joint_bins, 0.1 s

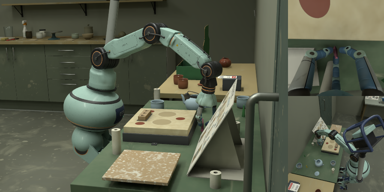R joints 27 53 59 5 69 -91, 518 -278 804, -15 8 -99, 47 88 0, 19, tips 0 -17 147, 15 9 147, -16 9 147. Torso joints 214. Base. Camera 681 -2031 1362, -24 94 -24, 97 23 -3

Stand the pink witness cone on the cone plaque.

128 128 128 128 128 128 19 128 130 128 127 127 128 129 127 128 128 128 128 128
